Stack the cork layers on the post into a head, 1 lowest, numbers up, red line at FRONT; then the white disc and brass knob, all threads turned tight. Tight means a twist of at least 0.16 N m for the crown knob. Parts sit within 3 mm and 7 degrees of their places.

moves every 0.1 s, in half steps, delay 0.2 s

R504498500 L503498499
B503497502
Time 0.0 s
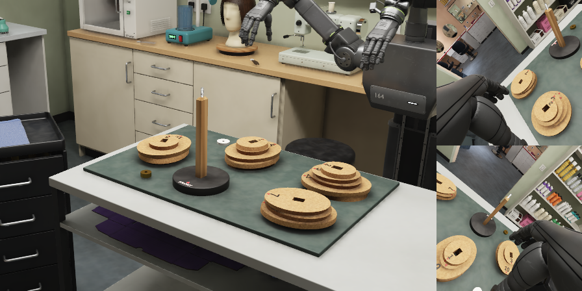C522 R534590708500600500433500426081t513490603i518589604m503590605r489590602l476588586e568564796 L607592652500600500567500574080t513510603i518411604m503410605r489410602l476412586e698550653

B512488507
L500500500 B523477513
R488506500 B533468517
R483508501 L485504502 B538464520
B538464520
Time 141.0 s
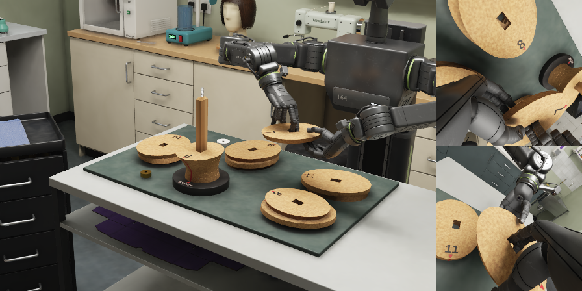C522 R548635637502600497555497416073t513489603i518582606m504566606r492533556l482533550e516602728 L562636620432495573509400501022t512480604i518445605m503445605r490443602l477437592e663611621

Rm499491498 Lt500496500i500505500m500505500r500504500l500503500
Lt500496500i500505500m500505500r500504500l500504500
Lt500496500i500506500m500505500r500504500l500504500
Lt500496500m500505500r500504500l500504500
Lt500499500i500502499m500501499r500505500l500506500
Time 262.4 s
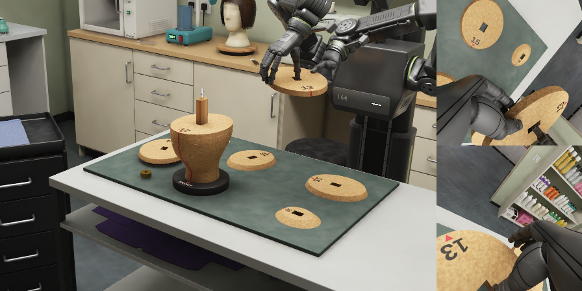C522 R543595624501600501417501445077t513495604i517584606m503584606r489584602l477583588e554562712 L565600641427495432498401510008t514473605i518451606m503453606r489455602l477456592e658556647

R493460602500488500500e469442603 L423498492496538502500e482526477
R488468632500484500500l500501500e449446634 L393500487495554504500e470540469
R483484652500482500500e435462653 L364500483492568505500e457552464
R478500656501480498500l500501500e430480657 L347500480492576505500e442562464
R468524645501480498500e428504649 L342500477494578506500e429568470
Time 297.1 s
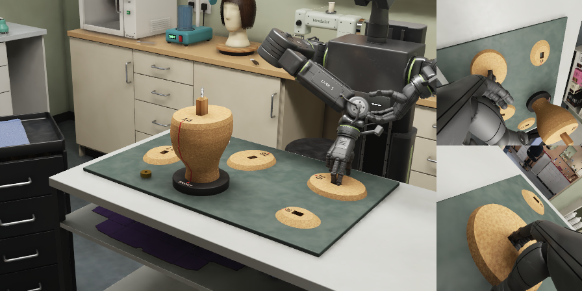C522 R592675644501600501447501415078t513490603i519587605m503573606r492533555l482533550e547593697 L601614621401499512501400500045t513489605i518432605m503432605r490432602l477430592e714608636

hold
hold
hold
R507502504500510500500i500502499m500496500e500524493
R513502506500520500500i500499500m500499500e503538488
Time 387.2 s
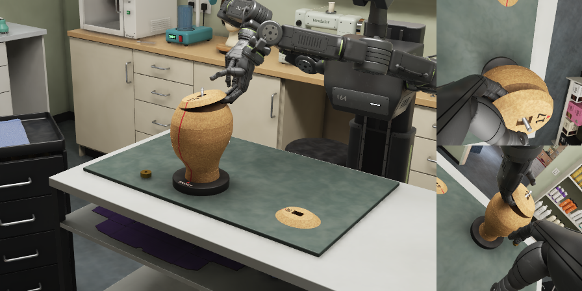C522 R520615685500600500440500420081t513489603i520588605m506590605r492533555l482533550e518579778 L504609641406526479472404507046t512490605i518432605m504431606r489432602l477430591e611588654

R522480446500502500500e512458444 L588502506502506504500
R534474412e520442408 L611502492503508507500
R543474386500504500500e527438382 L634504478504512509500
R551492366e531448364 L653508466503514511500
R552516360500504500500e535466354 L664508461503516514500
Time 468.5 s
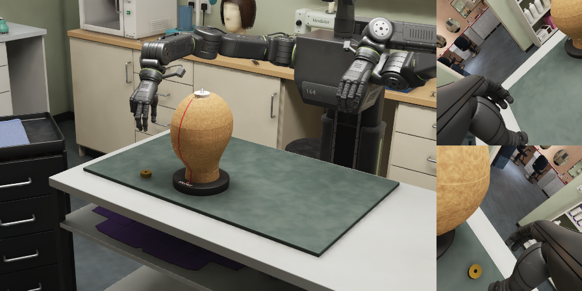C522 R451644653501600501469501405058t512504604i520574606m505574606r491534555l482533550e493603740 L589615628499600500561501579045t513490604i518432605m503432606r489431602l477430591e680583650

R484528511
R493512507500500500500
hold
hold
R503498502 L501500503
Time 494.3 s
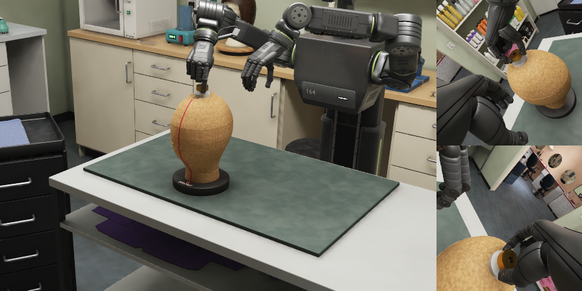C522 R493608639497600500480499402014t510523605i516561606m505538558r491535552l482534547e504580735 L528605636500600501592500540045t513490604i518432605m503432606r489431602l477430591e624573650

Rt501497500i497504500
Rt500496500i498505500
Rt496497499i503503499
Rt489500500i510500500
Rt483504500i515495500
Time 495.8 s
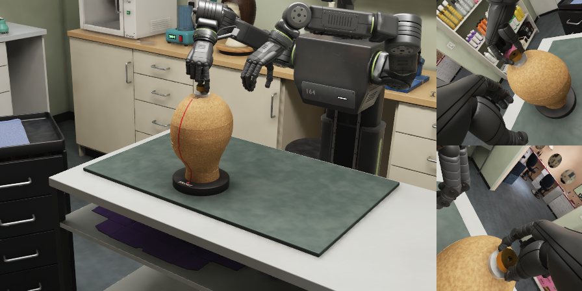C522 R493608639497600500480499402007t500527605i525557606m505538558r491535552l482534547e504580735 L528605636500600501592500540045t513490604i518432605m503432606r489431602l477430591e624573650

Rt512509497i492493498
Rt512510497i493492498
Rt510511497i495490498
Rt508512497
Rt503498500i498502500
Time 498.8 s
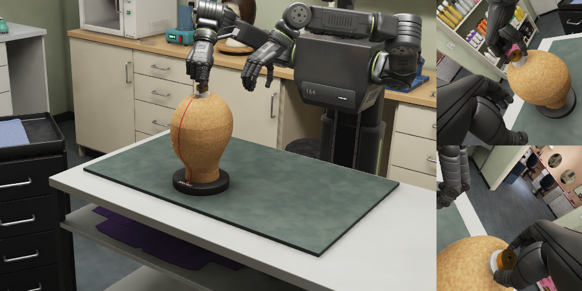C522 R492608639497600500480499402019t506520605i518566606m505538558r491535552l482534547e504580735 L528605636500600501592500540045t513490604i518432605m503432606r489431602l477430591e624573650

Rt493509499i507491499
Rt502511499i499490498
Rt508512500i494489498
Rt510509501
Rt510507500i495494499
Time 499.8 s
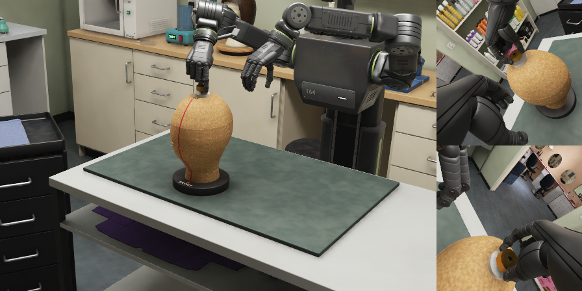C522 R493608639497600500480499402010t502526605i522559606m505538558r491535552l482534547e504580735 L528605636500600501592500540045t513490604i518432605m503432606r489431602l477430591e624573650

Rt512510497i493491498
Rt510511497
Rt506500499i496500499
Rt503498499i497502499
Rt502496500i498504500
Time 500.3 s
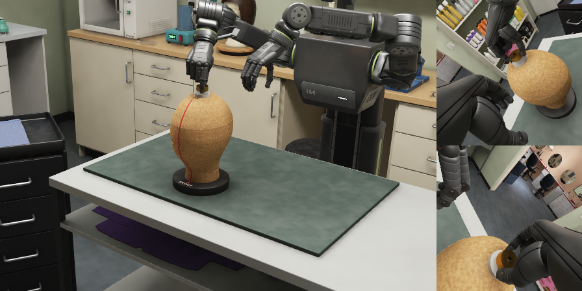C522 R493608639497600500480499402014t512523605i513563606m505538558r491535552l482534547e504580735 L528605636500600501592500540045t513490604i518432605m503432606r489431602l477430591e624572650

Rt498497500i501503500
Rt491499500i508501500
Rt485503500i515496500
Rt483507499i516492500
Rt489508499i510491500
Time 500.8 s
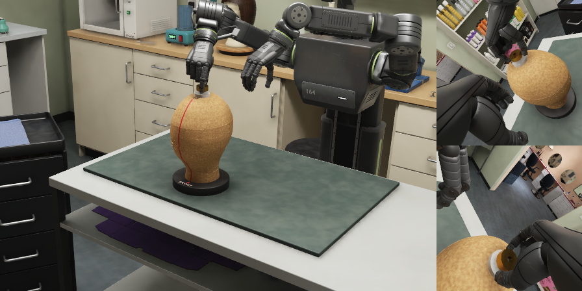C522 R492608639497600500480499402018t503521605i522565606m505538558r491535552l482534547e504580735 L528605636500600501592500540045t513490604i518432605m503432606r489431602l477430591e624573650

Rt498510499i502491499
Rt507512500i496490499
Rt509512500i494489498
Rt510507501i495493499
Rt510507500i495494498
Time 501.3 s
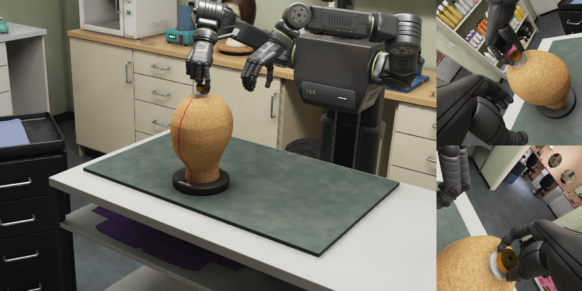C522 R492608639497600500480499402005t498529604i527555605m505538558r491535552l482534547e504580735 L528605636500600501592500540045t513490604i518432605m503432606r489431602l477430591e624573650

Rt510507499i494494498
Rt511507498i493494497
R502500501t511508497i492494498
Rt512509497i492494498
Rt511510497i492493498
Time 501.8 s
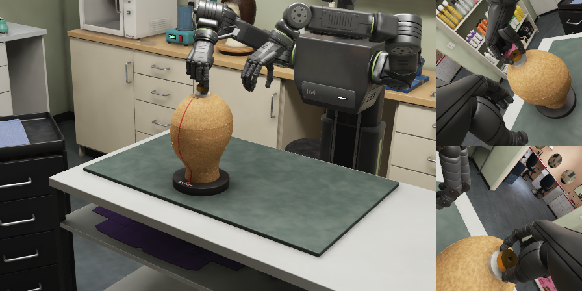C522 R493608639497600500480499402012t505524605i520559606m505538558r491535552l482534547e504580735 L528605636500600501592500540045t513490604i518432605m503432606r489431602l477430591e624573650

Rt510511497i494491498
hold
Rt502499499i497502500
Rt501496499i499504500
Rt499496500i500505500
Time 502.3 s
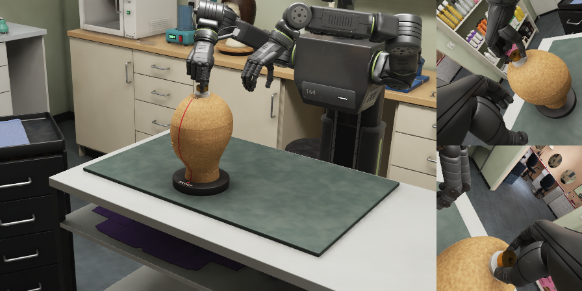C522 R493608639497600500480499402014t515524605i512562606m505538558r491535552l482534547e504580735 L528605636500600501592500540045t513490604i518432605m503432606r489431602l477430591e624573650

Rt493497500i505503500
Rt486501500i512498500
Rt482506500i516494500
Rt486509499i513491500
Rt495510499i506491499
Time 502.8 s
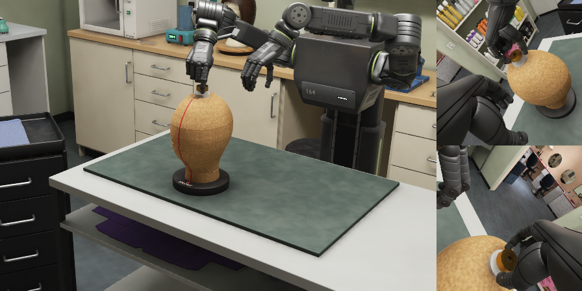C522 R493608639497600500480499402016t499522605i525563606m505538558r491535552l482534547e504580735 L528605636500600501592500540045t513490604i518432605m503432606r489431602l477430591e624573650

Rt504511499i498490498
Rt508512500i494489498
Rt510508501i495493499
Ri495494499
Rt510507499i494494498
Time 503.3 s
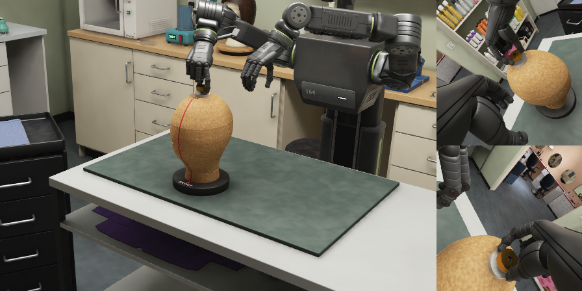C522 R493608639497600500480499402005t497529604i527555605m505538558r491535552l482534547e504580735 L528605636500600501592500540045t513490604i518432605m503432606r489431602l477430591e624573650

Rt511507499i494494498
Rt512507498i493494498
Rt512508497i492494498
Rt512509497i492493498
Rt511510497i493492498
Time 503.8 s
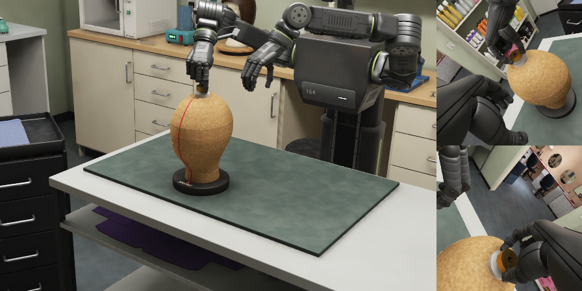C522 R493608639497600500480499402012t506524605i519560606m505538558r491535552l482534547e504580735 L528605636500600501592500540045t513490604i518432605m503432606r489431602l477430591e624573650

Rt509511497
Rt504500500i496501500
Rt503497500i498504500
Rt501496500i498504500
Rt497497499i503503499
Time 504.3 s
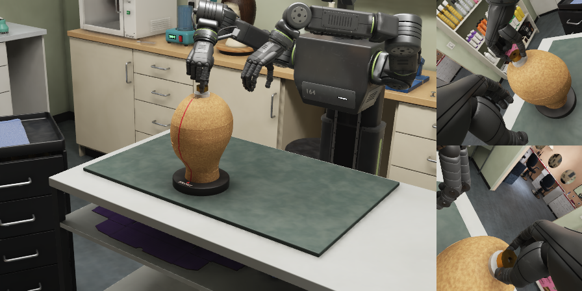C522 R493608639497600500480499402017t514522605i512565606m505538558r491535552l482534547e504580735 L528605636500600501592500540045t513490604i518432605m503432606r489431602l477430591e624573650

Rt489500500i510500500
Rt483504500i515496500
Rt484508499i516492500
Rt491509499i508491500
Rt501511499i501490499
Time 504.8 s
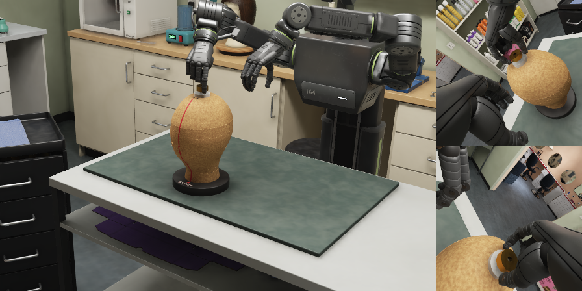C522 R493608639497600500480499402013t497524605i528561606m505538558r491535552l482534547e504580735 L528605636500600501592500540045t513490604i518432605m503432606r489431602l477430591e624573650

Rt507511500i494489498
Rt509511500i494490498
Rt510508500i495493498
Rt510507500i495494498
Rt511507499i494494498
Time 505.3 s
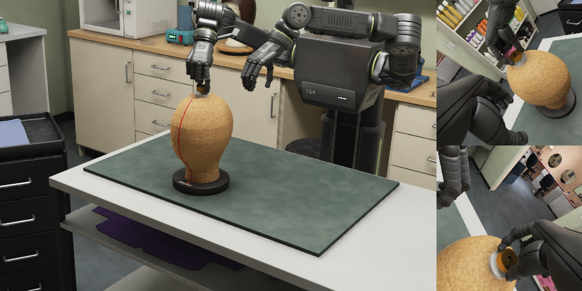C522 R493608639497600500480499402005t497529604i527556605m505538558r491535552l482534547e504580735 L528605636500600501592500540045t513490604i518432605m503432606r489431602l477430591e624573650

Rt511507498i492494498
Rt512507498i492494498
Rt513508497i492493498
Rt512510497i493491498
Rt511511497i494490498
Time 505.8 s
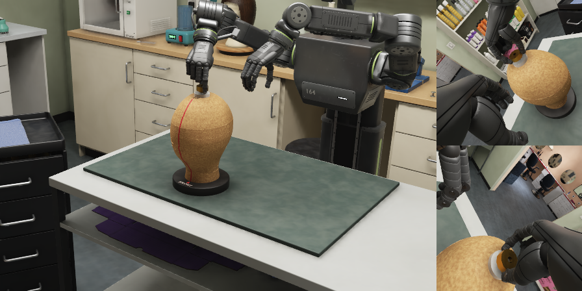C522 R493608639497600500480499402012t505524605i519561606m505538558r491535552l482534547e504580735 L528605636500600501592500540045t513490604i518432605m503432606r489431602l477430591e624573650

hold
Rt503498500i497502500
Rt501495500i499504500
Rt499496500i501504500
Rt492498499i507502499
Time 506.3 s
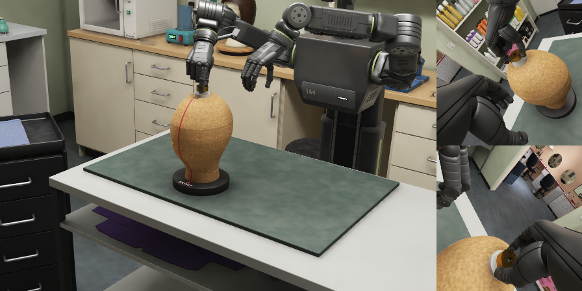C522 R493608639497600500480499402018t514521605i511565606m505538558r491535552l482534547e504580735 L528605636500600501592500540045t513490604i518432605m503432606r489431602l477430591e624572650

Rt486503499i514497499
Rt483507499i517493500
Rt488508499i512492500
Rt496509500i503491500
Rt505511500i496489499
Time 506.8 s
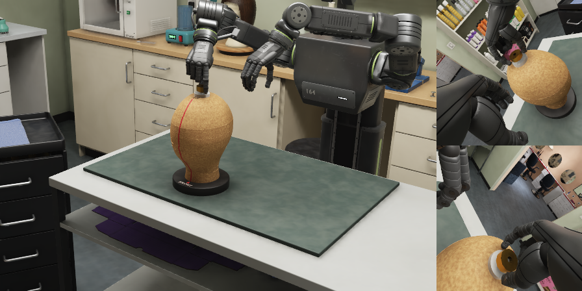C522 R493608639497600500480499402012t497525604i529561606m505538558r491535552l482534547e504580735 L528605636500600501592500540045t513490604i518432605m503432606r489431602l477430591e624573650

Rt509512500i494489498
Rt510508500i495493498
Rt510507500i495494498
Rt510507499i494494498
Rt511507499i493494498
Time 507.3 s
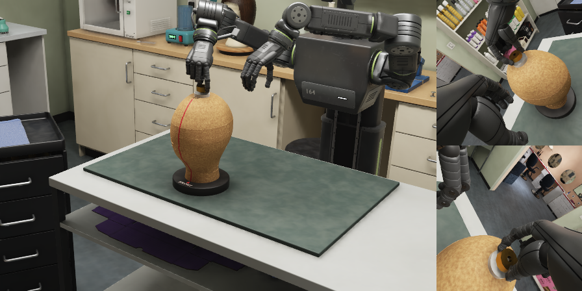C522 R492608639497600500480499402006t499529605i526556605m505538558r491535552l482534547e504580735 L528605636500600501592500540045t513490604i518432605m503432606r489431602l477430591e624573650

Rt511507498i492494498
Rt512508497i492493497
Rt513509497i493492498
Rt512510497i494491498
hold
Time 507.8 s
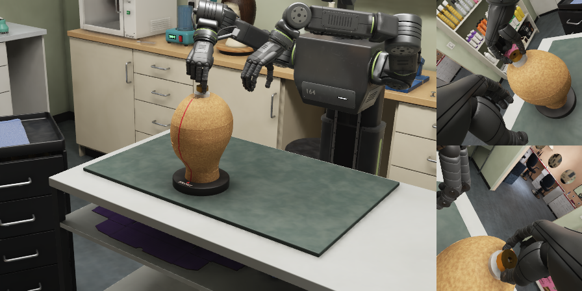C522 R493608639497600500480499402013t507524605i517561605m505538558r491535552l482534547e504580735 L528605636500600501592500540045t513490604i518432605m503432606r489431602l477430591e624573650

Rt505500500i497501500
Rt502496500i498503500
Ri499504500
Rt495497500i504502500
R501500503t488500500i511499500
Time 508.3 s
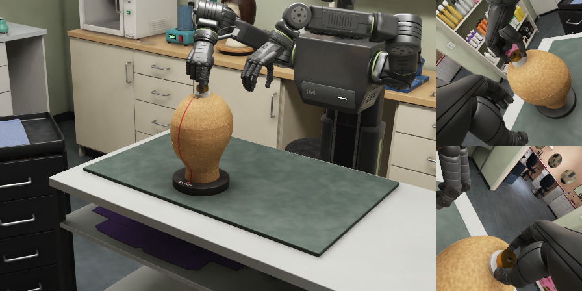C522 R493608639497600500480499402019t514521605i512566606m505538558r491535552l482534547e504580735 L528605636500600501592500540045t513490604i518432605m503432606r489431602l477430591e624572650

Rt483505500i516494500
Rt485508499i515492500
Rt493509499i507492500
Rt502511499i499490499
Rt508512500i494489498
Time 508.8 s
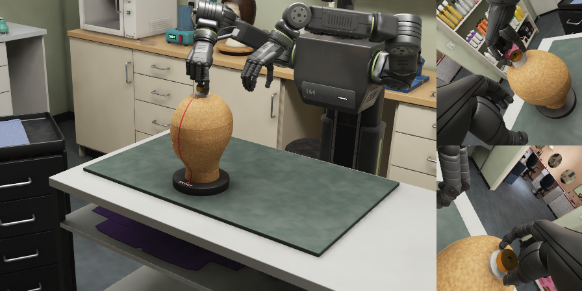C522 R492608639497600500480499402008t496527604i529558606m505538558r491535552l482534547e504580735 L528605636500600501592500540045t513490604i518432605m503432606r489431602l477430591e624573650

Rt510509500i494492498
hold
Rt510507500i494494498
Rt510507499i494494498
Rt511507498i493494498
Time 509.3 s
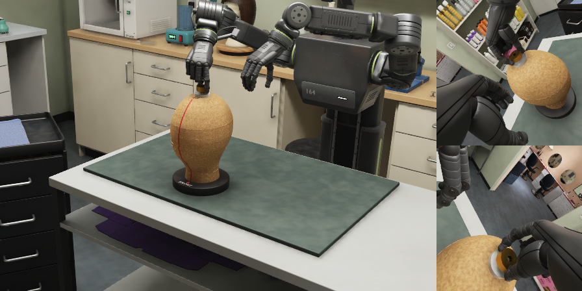C522 R492608639497600500480499402007t500527605i525557606m505538558r491535552l482534547e504581735 L528605636500600501592500540045t513490604i518432605m503432606r489431602l477430591e624573650

Rt511508497i492493497
Rt512509497i492492498
Rt511510497i493491498
Rt510511497i495490498
Rt505500499i496500499
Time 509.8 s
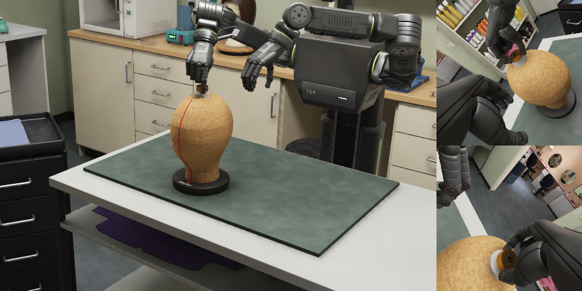C522 R492608639497600500480499402014t509524605i516562606m505538558r491535552l482534547e504581735 L528605636500600501592500540045t513490604i518432605m503432606r489431602l477430591e624573650

Rt503498499i498502499
Rt501496500i499504500
Rt498497500i502503500
Rt491499500i508501500
Rt484503500i514496500
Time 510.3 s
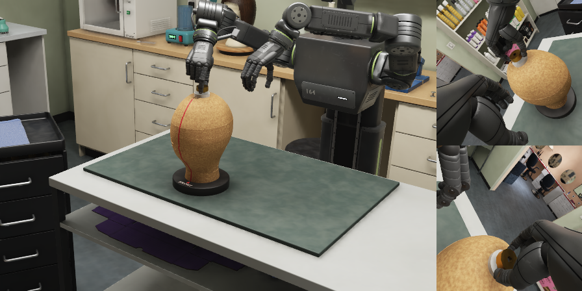C522 R492608639497600500480499402019t514520605i512566605m505538558r491535552l482534547e504580735 L528605636500600501592500540045t513490604i518432605m503432606r489431602l477430591e624572650

Rt483507499i516493500
Rt489509499i510492500
Rt498510499i502491499
Rt506512500i495489499
Rt509511500i494489498
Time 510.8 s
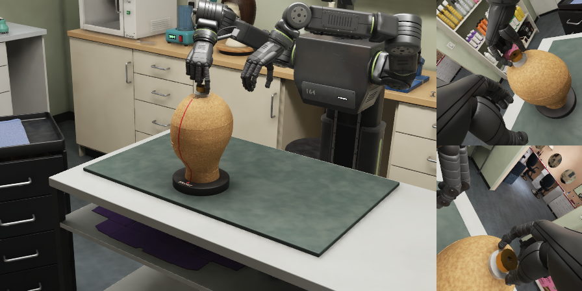C522 R492608639497600500480499402006t496528604i528556605m505538558r491535552l482534547e504580735 L528605636500600501592500540045t513490604i518432605m503432606r489431602l477430591e624573650

Rt510508500i495493498
Rt510507500i495494498
Rt510507499i494494498
Rt511507498i493494498
Rt512508498i493494498
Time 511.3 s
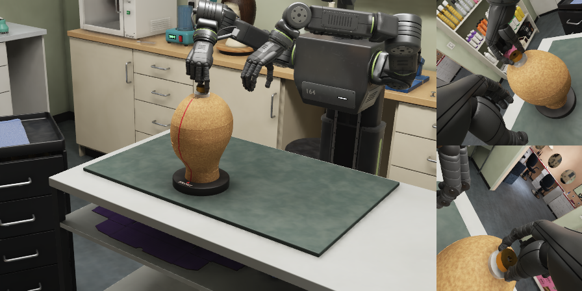C522 R492608639497600500480499402008t500527605i525557605m505538558r491535552l482534547e504580735 L528605636500600501592500540045t513490604i518432605m503432606r489431602l477430591e624573650

Rt512508497i492493498
Rt512510497i493492498
Rt511511497i494491498
hold
Rt504499500i497501500
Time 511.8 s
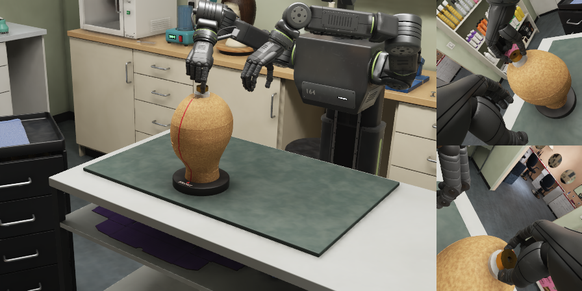C522 R492608639497600500480499402014t510524605i514562606m505538558r491535552l482534547e504580735 L528605636500600501592500540045t513490604i518432605m503432606r489431602l477430591e624573650

Rt502496500i498504500
Rt500496500i499504500
Rt494497499i505502499
Rt487501499i513498499
Rt483506499i517494500
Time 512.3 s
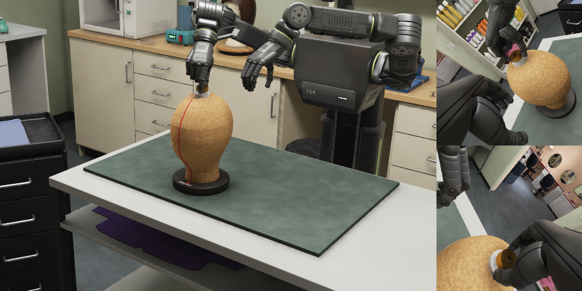C522 R492608639497600500480499402020t511520605i514566605m505538558r491535552l482534547e504580735 L528605636500600501592500540045t513490604i518432605m503432606r489431602l477430591e624572650

Rt486509499i513492500
R503500502t494510500i505492500
Rt503511500i497490499
Rt509512500i494489498
Rt510508501i495492499
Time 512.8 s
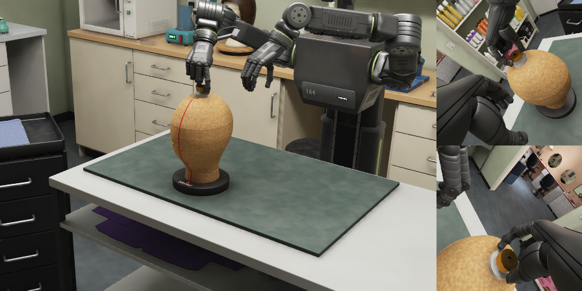C522 R493608639497600500480499402005t496529604i527555605m505538558r491535552l482534547e504580735 L528605636500600501592500540045t513490604i518432605m503432606r489431602l477430591e624573650

Rt510507500i495494498
Rt510507499
Rt511507499i494494498
Rt512507498i493494498
Rt513508497i492494498
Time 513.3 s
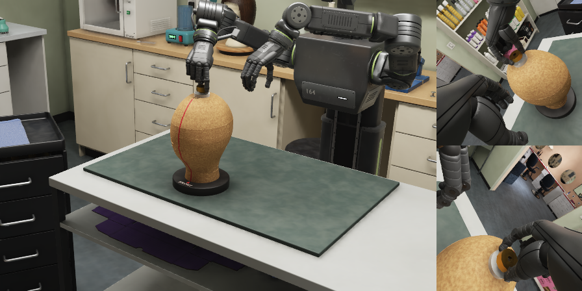C522 R493608639497600500480499402008t500527605i524557605m505538558r491535552l482534547e504581735 L528605636500600501592500540045t513490604i518432605m503432606r489431602l477430591e624573650

Rt513509497i492493498
Rt511510497i493492498
Rt509511497
Rt504500500i496501500
Rt502497500i498504500
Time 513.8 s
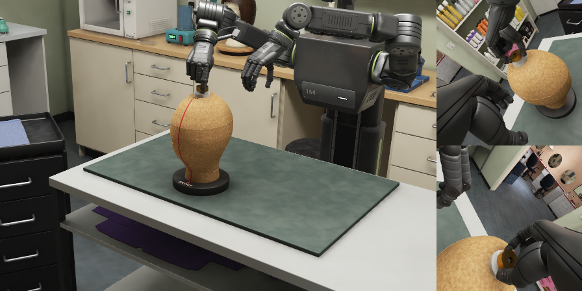C522 R493608639497600500480499402014t512524605i514562606m505538558r491535552l482534547e504581735 L528605636500600501592500540045t513490604i518432605m503432606r489431602l477430591e624573650

Rt500496500i498505500
Rt496497500i502503500
Rt489500500i509500500
Rt484504500i516495500
Rt484508499i516492500
